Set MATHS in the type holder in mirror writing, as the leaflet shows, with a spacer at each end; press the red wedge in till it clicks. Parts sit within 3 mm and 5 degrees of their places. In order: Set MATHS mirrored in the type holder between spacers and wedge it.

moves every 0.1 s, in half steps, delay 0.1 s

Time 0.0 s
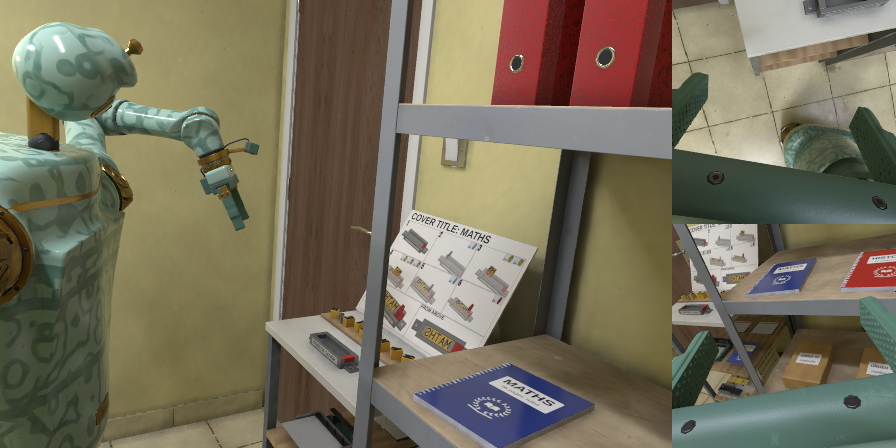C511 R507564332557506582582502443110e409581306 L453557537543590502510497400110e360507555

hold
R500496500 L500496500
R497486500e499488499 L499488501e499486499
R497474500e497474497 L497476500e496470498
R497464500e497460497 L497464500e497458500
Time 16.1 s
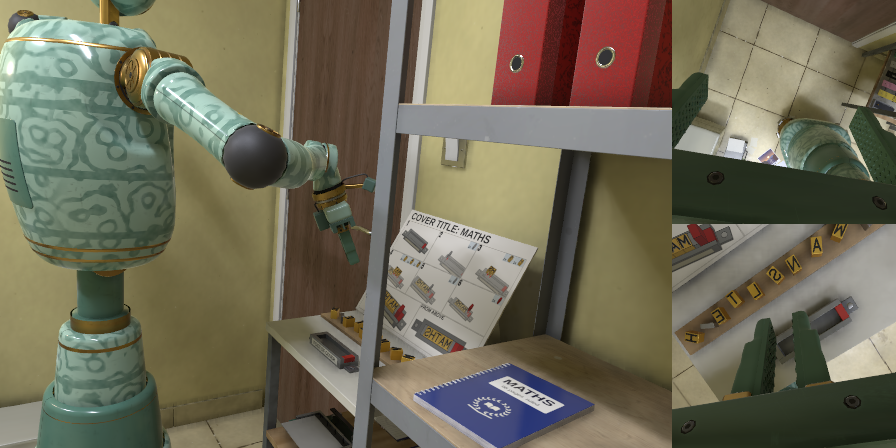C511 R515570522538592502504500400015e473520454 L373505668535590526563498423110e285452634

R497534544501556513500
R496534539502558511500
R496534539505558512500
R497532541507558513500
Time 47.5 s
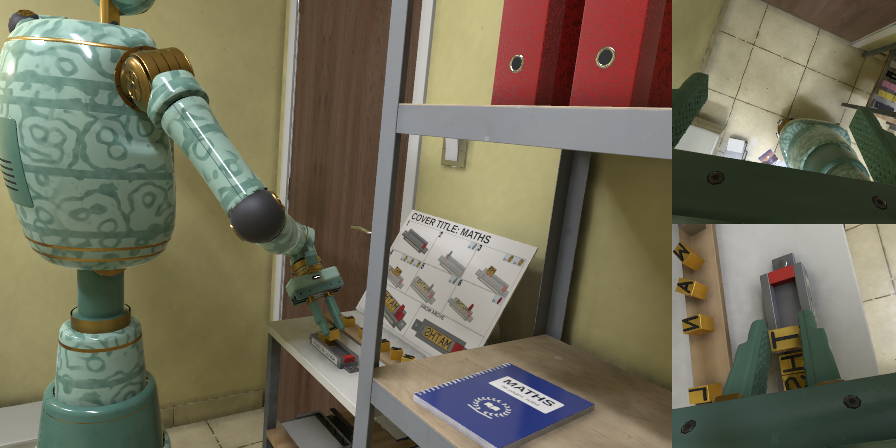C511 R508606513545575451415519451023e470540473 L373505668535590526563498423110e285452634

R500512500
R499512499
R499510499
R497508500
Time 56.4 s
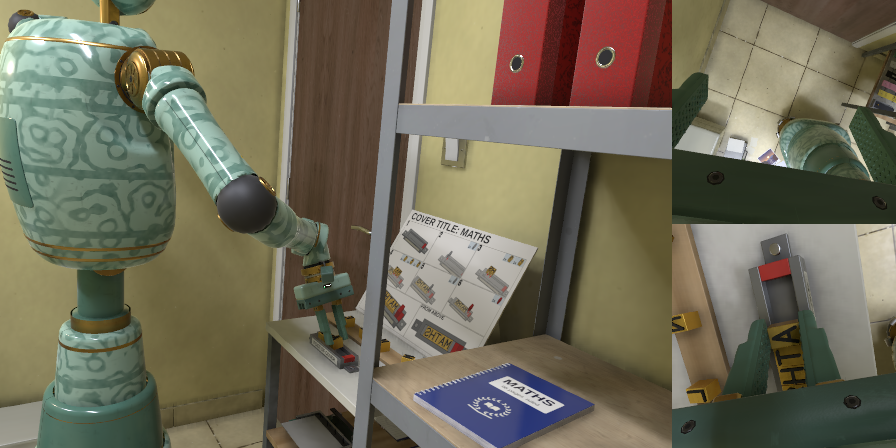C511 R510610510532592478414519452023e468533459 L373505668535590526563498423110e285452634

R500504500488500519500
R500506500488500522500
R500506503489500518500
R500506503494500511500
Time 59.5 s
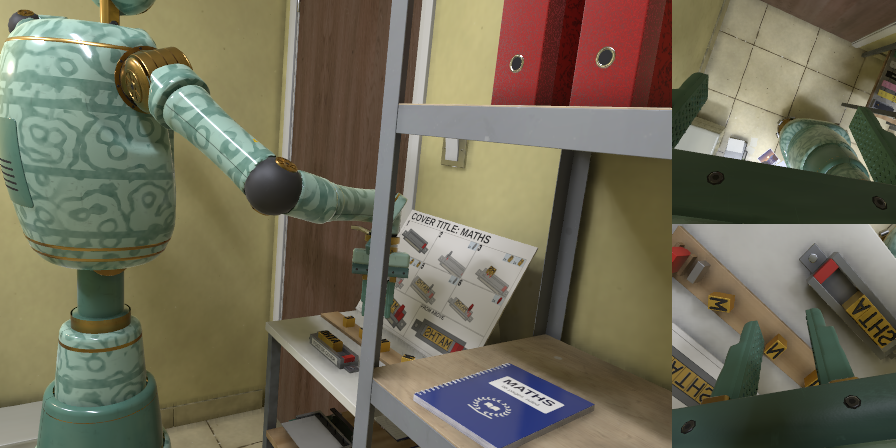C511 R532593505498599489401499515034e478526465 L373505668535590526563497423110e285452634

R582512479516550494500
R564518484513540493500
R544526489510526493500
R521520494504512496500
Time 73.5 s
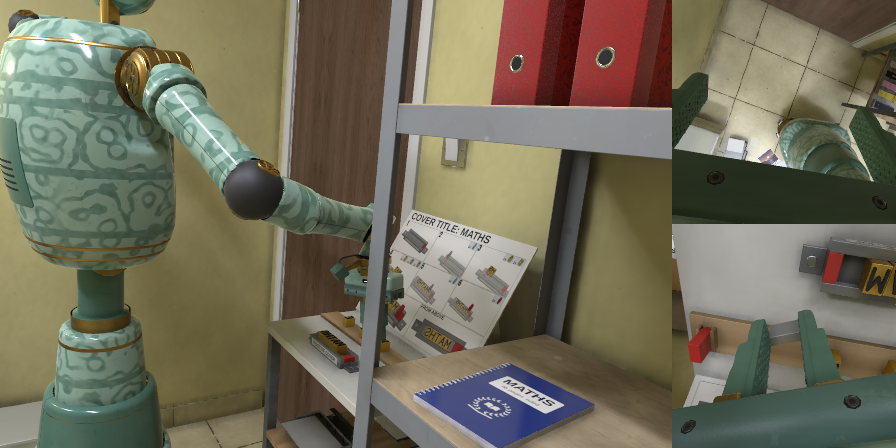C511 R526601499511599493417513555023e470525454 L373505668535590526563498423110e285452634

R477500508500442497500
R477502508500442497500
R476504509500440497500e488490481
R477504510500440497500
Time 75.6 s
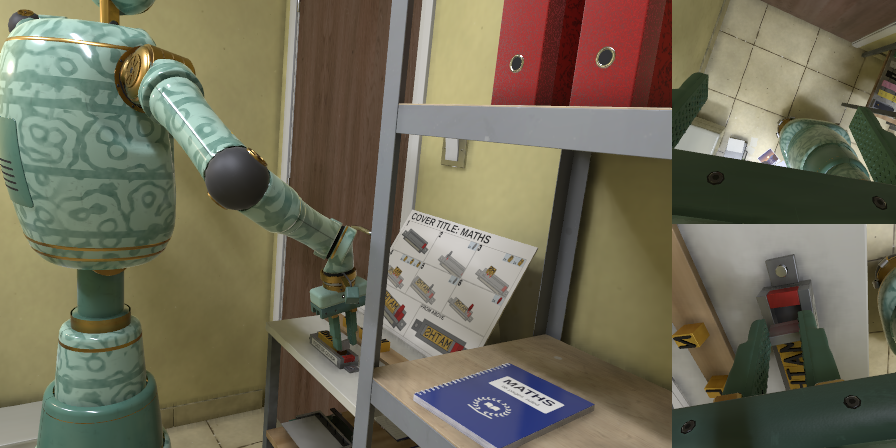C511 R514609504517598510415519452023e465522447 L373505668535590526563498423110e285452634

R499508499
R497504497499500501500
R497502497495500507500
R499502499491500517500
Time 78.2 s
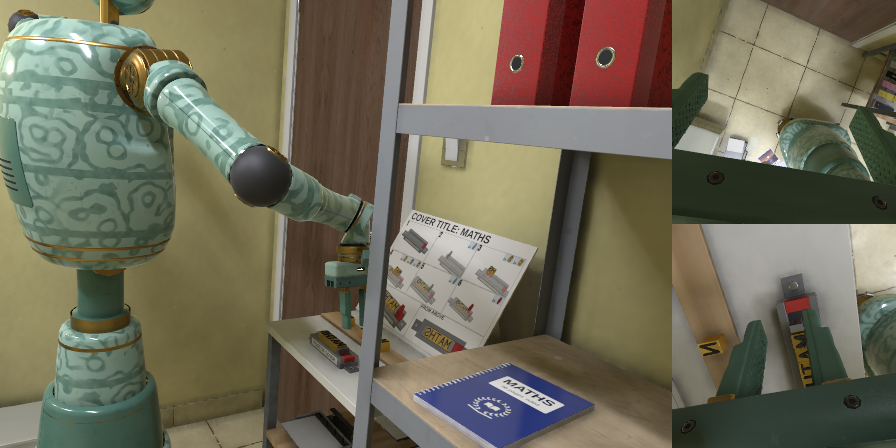C511 R522595501513597478413501451034e475522458 L373505668535590526563498423110e285452634

R613490469456502475500
R609500471456502475500
R584510477463500480500
R557516485474498483500
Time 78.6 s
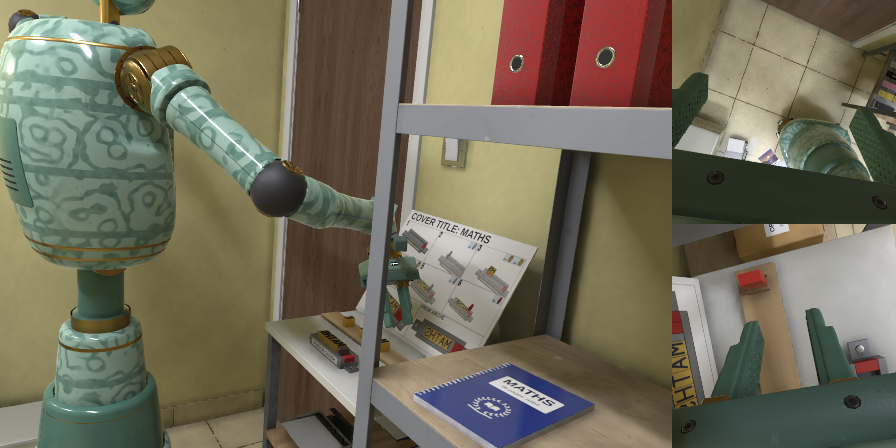C511 R544593495526583450412499452034e480529474 L373505668535590526563498423110e285452634

R530516491486498491500
hold
hold
R500500500500500497500
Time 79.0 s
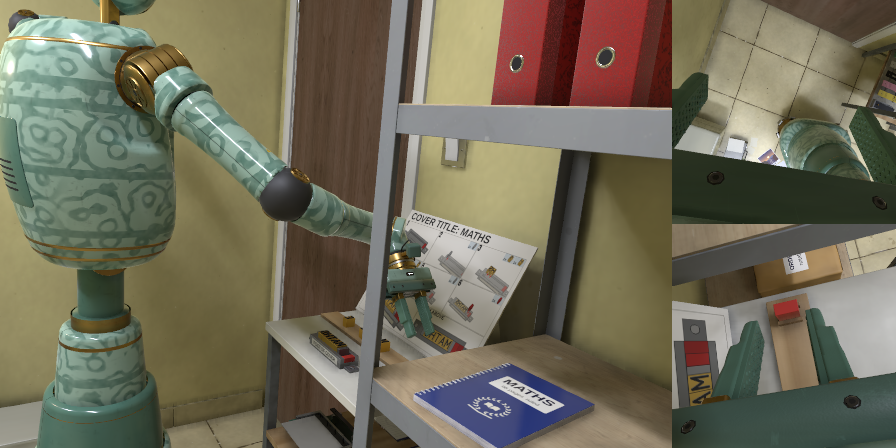C511 R549596494530577444412499452034e481530479 L373505668535590526563498423110e285452634

hold
hold
R503518489500498500500
R509538478
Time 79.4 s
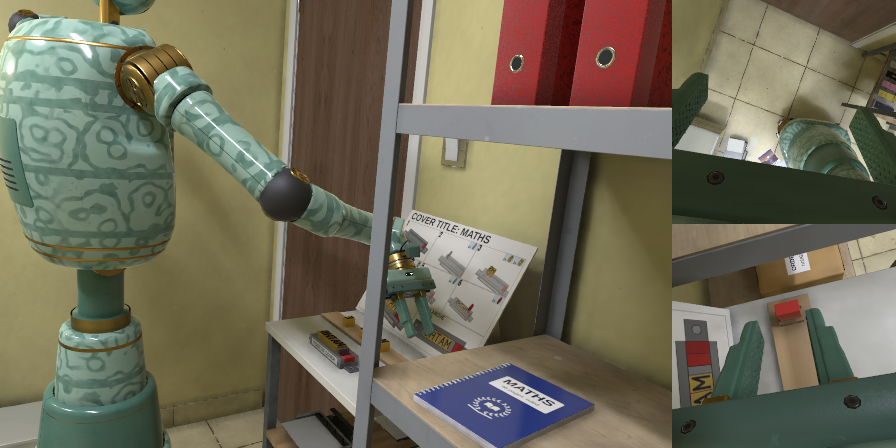C511 R549596494531576444412500452034e481531479 L373505668535590526563498423110e285452634

R514548471500498500500
R515546470
R514536474500498500500
R509526481
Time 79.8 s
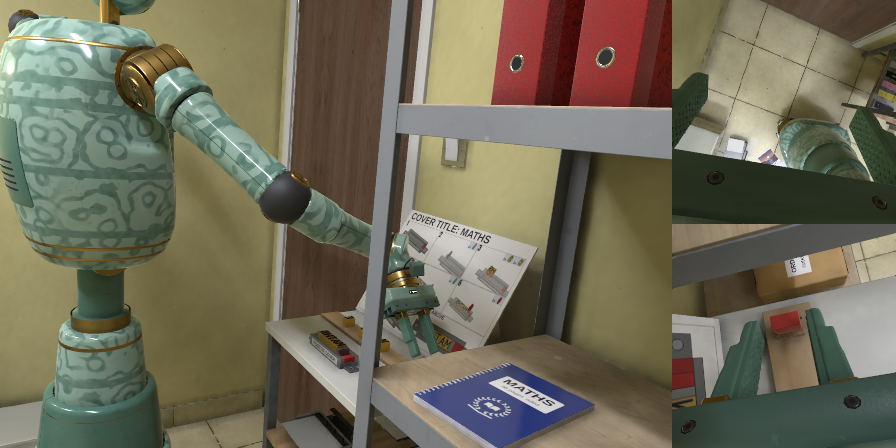C511 R552606488531576444413500451034e480532482 L374505668535590526563497423110e285452634

R505512490
R502504496
hold
hold
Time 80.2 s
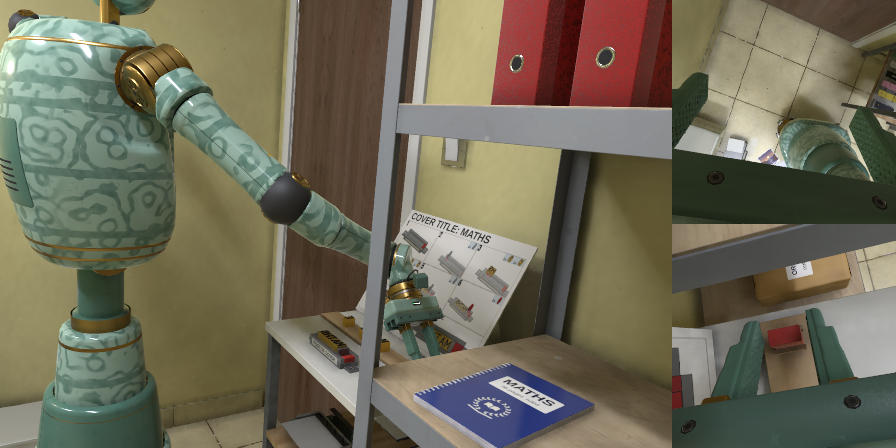C511 R553608486532576444413500450034e480533483 L373505668535590526563498423110e285452634

R500498500500500500481
hold
hold
hold
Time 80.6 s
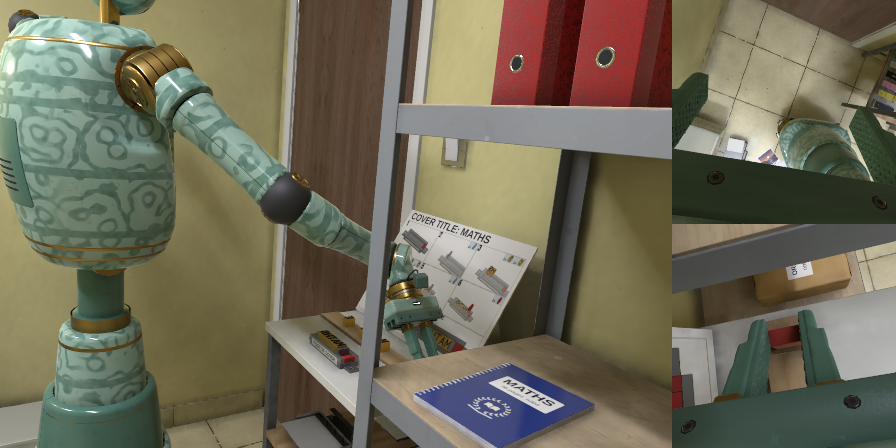C511 R553608486532576444413500450023e480533483 L373505668535590526563498423110e285452634

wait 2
R501482499
R501462499
R494448503501500499500
R480448508503500497500
R450456519505500493500
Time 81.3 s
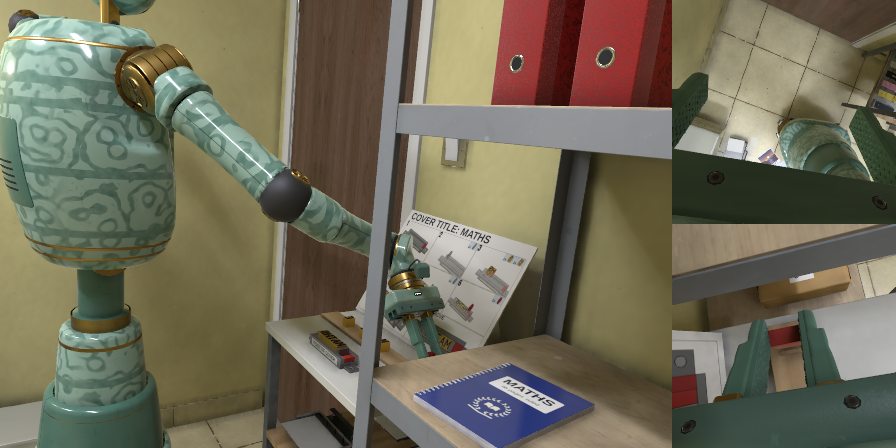C511 R552600487533577445413501450023e480530475 L374505668535590526563498423110e285452634

R418472532505502490500
R394486541506502489500
R383496545506502489500
R383506545506502489500
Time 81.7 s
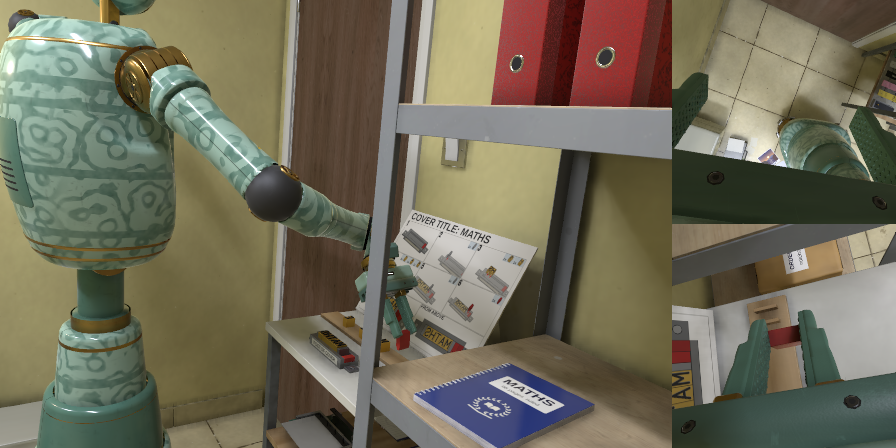C511 R535595493539576448414510451023e474529464 L373505668535590526563497423110e285452634

R394516541506502489500
R417526530506500492500
R445532520503500494500
R474522510
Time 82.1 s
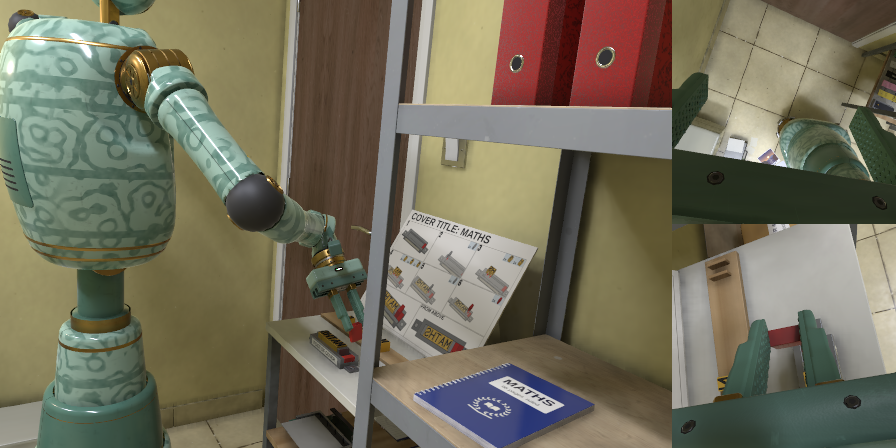C511 R516598501544575451415518451023e469534462 L373505668535590526563497423110e285452634

hold
hold
hold
hold
R500504500
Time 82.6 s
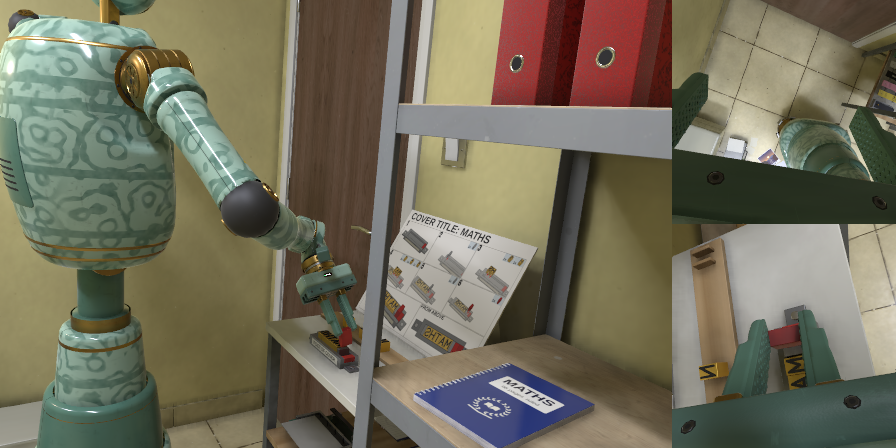C511 R514600501544575451415519452023e468535463 L373505668535590526563498423110e285452634

R501510499
R501512499
R501510499
R500510500
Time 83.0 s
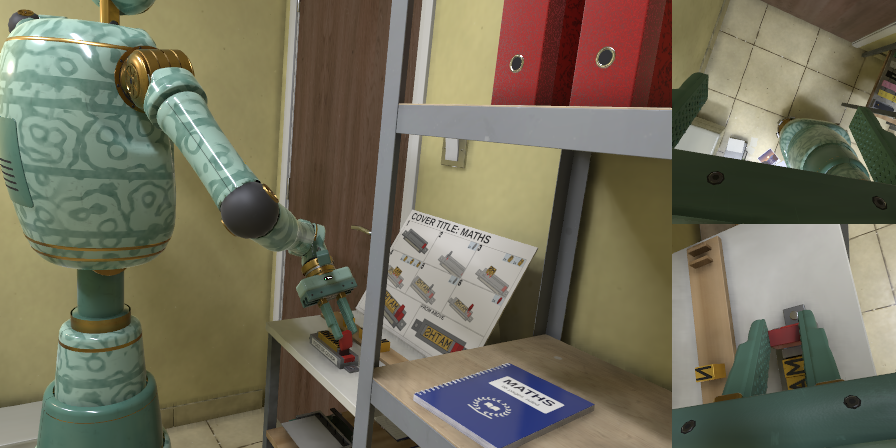C511 R514603501544575451415519452023e468536463 L373505668535590526563498423110e285452634

R499512501
R499512501
R500510500
R499506499500502500500
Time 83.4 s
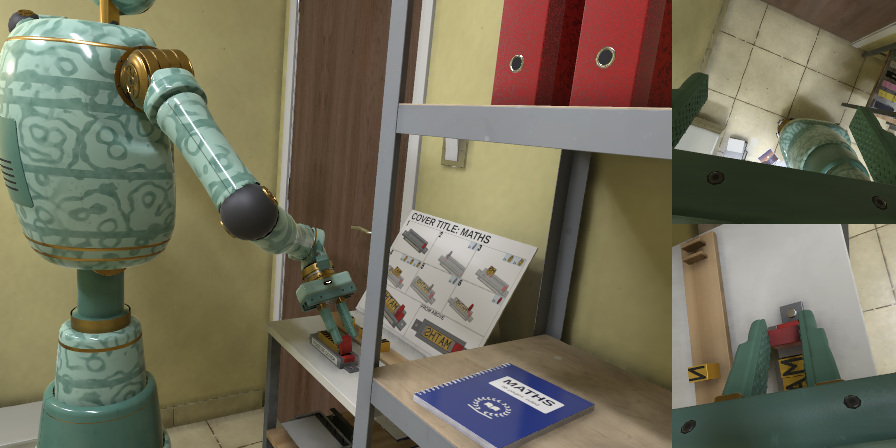C511 R514605501544575451415519452023e468537464 L373505668535590526563497423110e285452634

R497502497499502501500
R499502499495500510500
R501502501491500517500
R503504503488500519500
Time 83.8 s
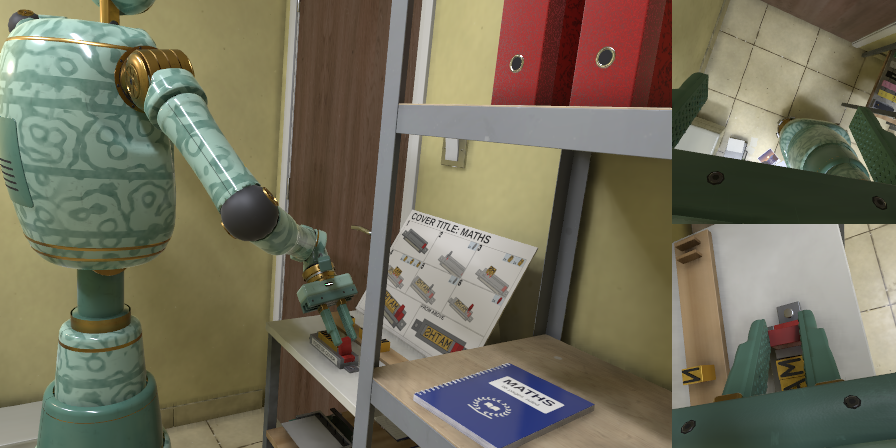C511 R514606501539576448413512452023e468538466 L373505668535590526563498423110e285452634

R504506504491500517500
R504506502492500512500
R503506503495500507500
R501506501
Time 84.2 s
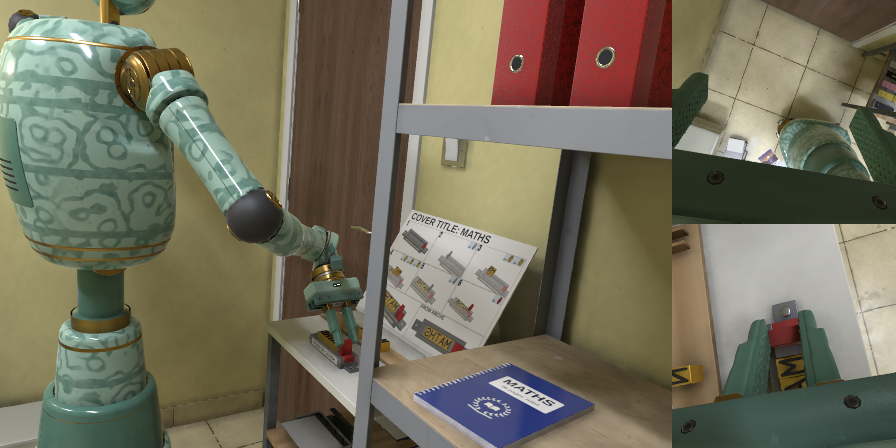C511 R515607502532576444413500451023e469539471 L373505668535590526563498423110e285452634

R501508499
R501510499
R501512499
R501514499
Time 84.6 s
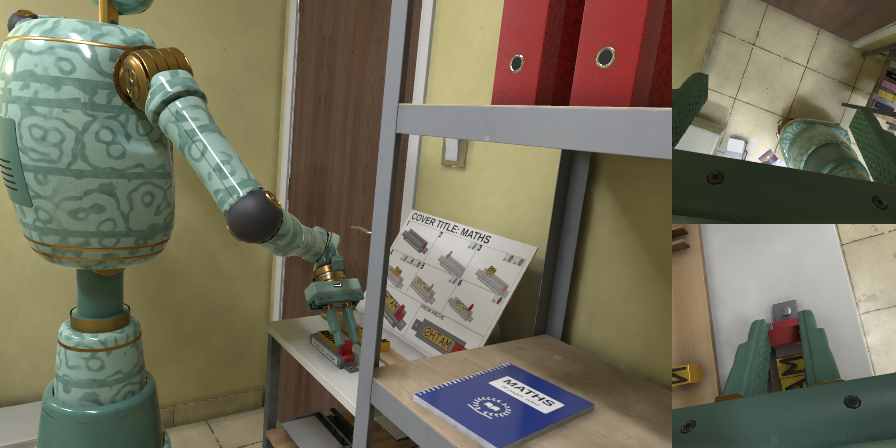C511 R515607502532576443413500451023e469540472 L373505669535590526563497423110e285452634

R500516500
R500516500
R500518500
R500520500
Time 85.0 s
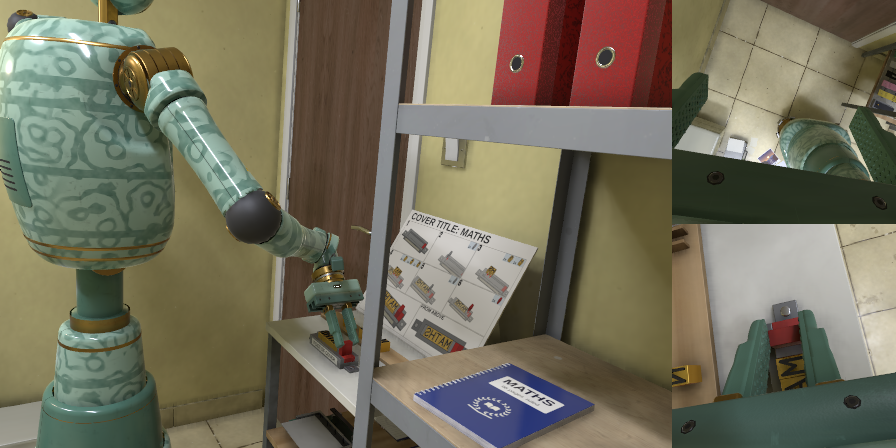C511 R515608502532575442413500452024e469540472 L373505669535590526563497423110e285452634

hold
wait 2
R501512499
R501506499
R500502500
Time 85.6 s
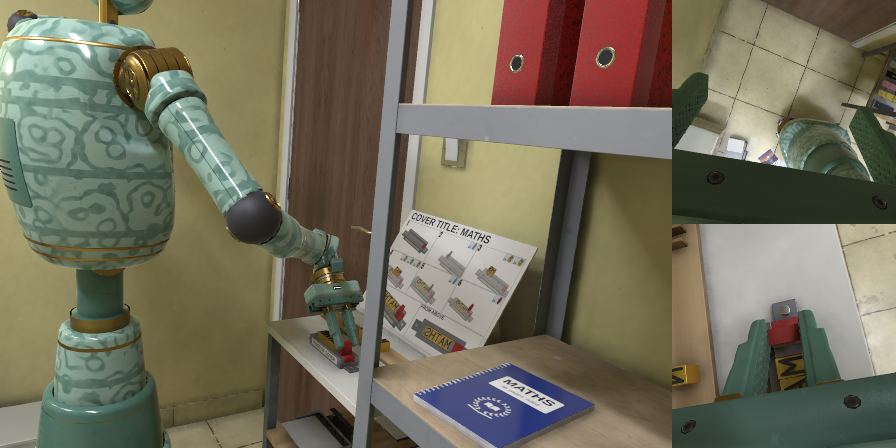C511 R515608502532575443413500452023e469540472 L373505668535590526563497423110e285452634

R500498500
hold
R500496500
hold
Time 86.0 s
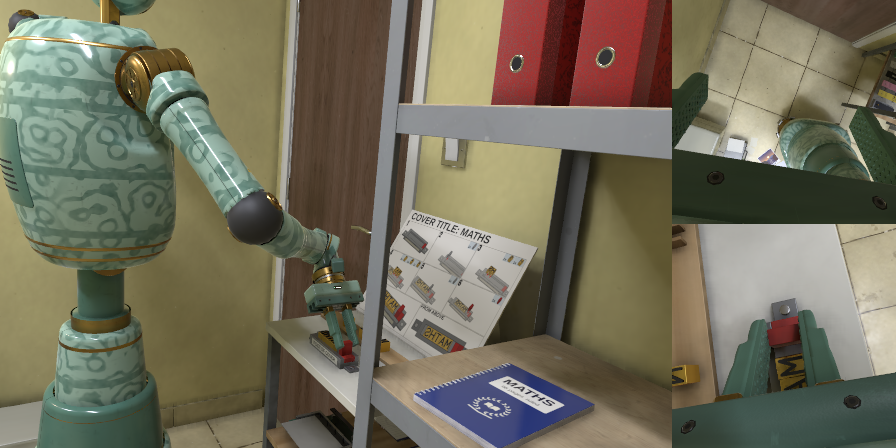C511 R515608502532576443413500452023e469540471 L373505668535590526563498423110e285452634

hold
hold
R500498500
hold
hold
hold
R499498499500500500510
R499498499500500500509
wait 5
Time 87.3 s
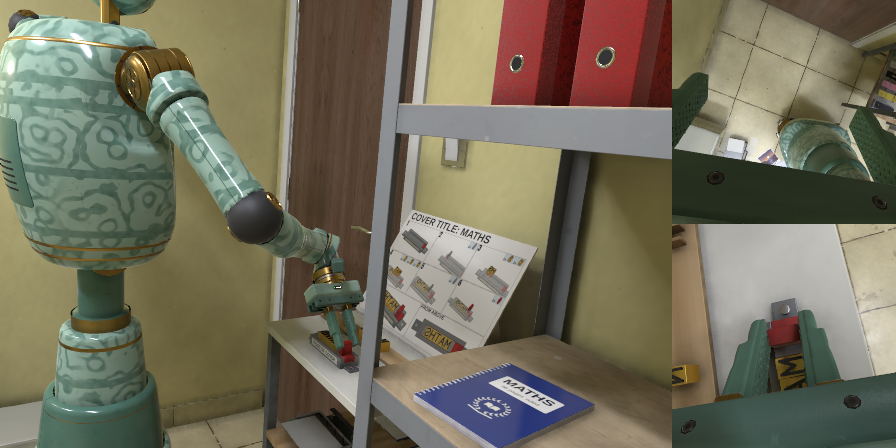C511 R515608502532576443413500452032e469540471 L373505668535590526563498423110e285452634

hold
R499496501
R500482503
R498466507
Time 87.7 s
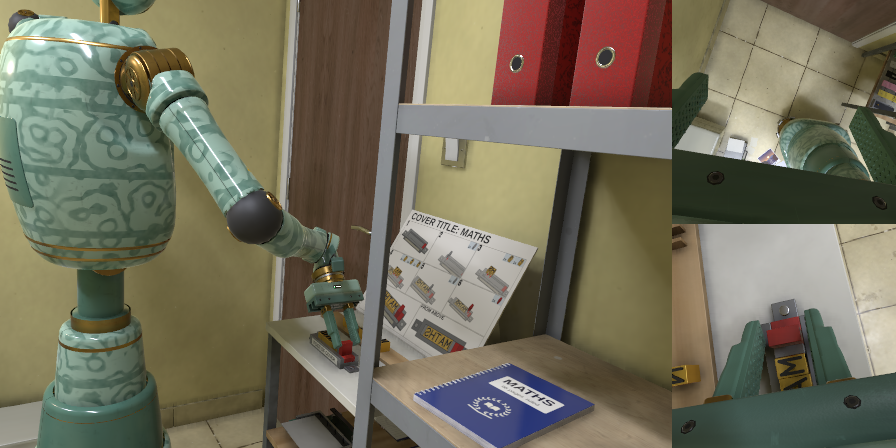C511 R514606502532576443413500451032e469539471 L373505668535590526563498423110e285452634

R491456519
R482450536
R474444551
R471442557500500500540e504512531
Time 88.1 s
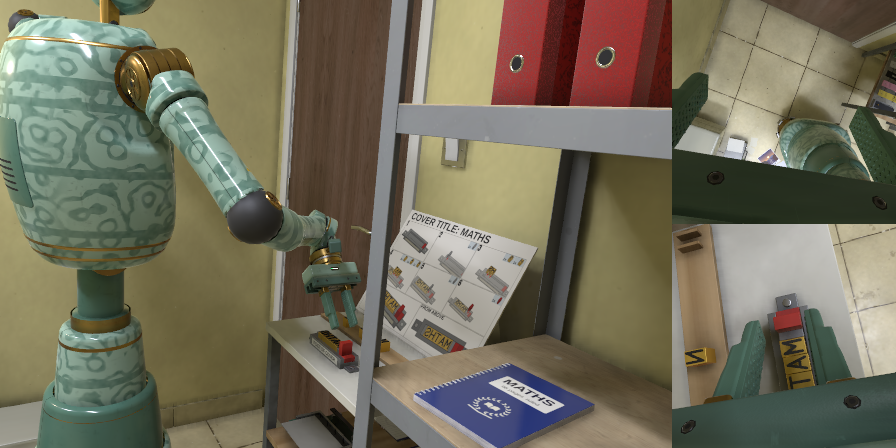C511 R511596509531576444413500452032e469541473 L373505668535590526563498423110e285452634

R477452549500500500540e522494526
R484466533500500500526e533478518
R492484515e524480511
R497496503499500501500
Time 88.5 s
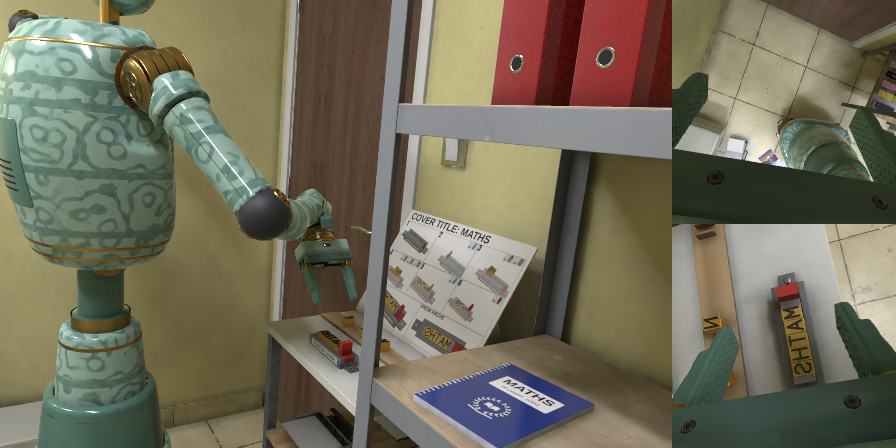C511 R507589516532576444413501451075e473538476 L373505669535590526563498423110e285452634

R499500499
hold
hold
hold
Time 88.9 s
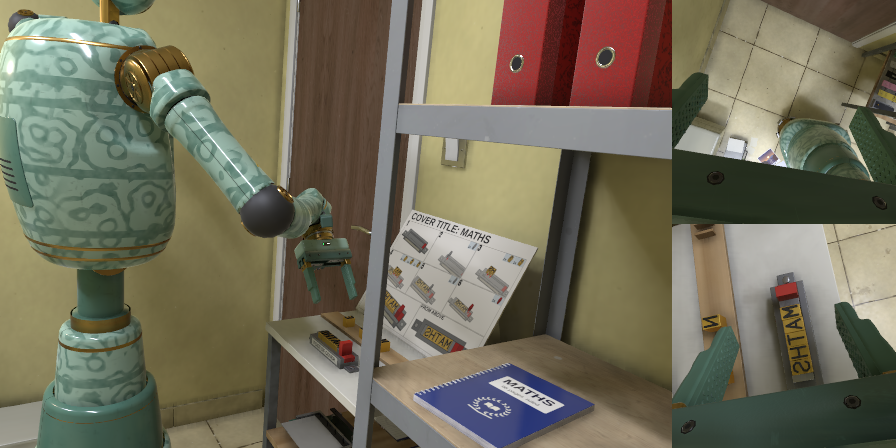C511 R507589516531576443413500451075e474538477 L373505668535590526563497423110e285452634

hold
hold
hold
hold
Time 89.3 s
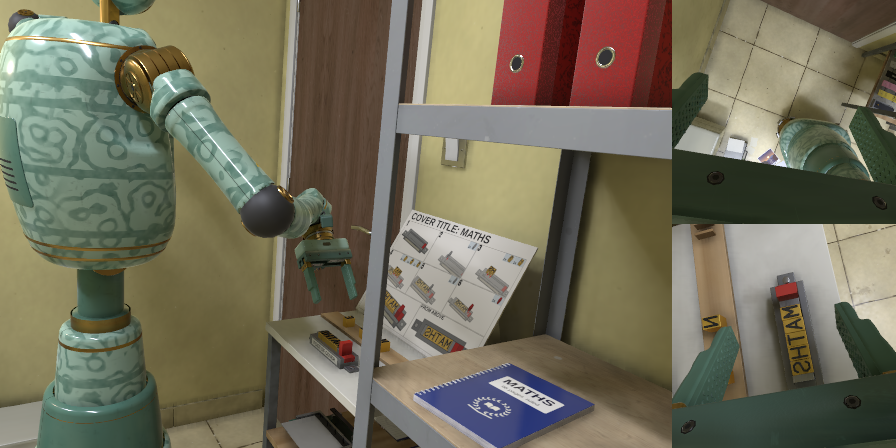C511 R507589516531576443413500451075e474538477 L373505668535590526563497423110e285452634

hold
hold
hold
hold
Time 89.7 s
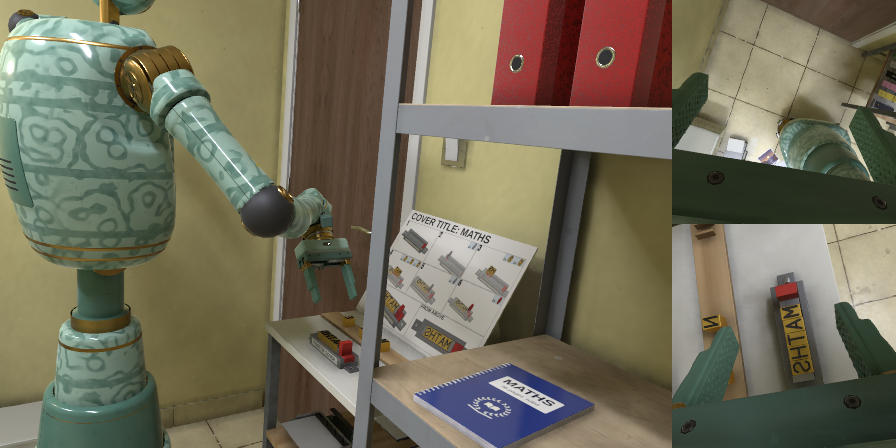C511 R507589516531576443413500451075e474538477 L373505668535590526563497423110e285452634

done
